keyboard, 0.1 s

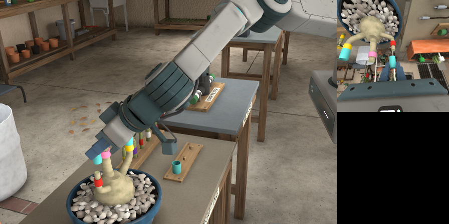R -164 367 616, -70 68 23, -31 1 -95, 17. Base. Camera 620, -2 42 91, 100 4 0

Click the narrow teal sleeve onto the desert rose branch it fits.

> f3 x17
